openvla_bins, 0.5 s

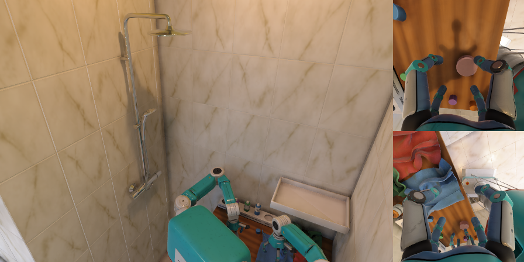R 406 626 1272, 0 87 49, -99 -6 11, 81, tips 0 -47 123, 47 0 123, 0 47 123, -47 0 123. L 228 625 1499, 11 85 51, 28 47 -84, 76, tips 0 45 123, 45 0 123, 0 -44 123, -45 0 123. Base. Camera 1357, 0 -87 -49

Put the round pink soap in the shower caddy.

128 128 128 128 128 128 165 128 128 128 128 128 128 128 128 128 128 128 128 121 144 128 128 128 128 153 128 128 128 128 128 128 128 128 128 128 128 128 128 128 128
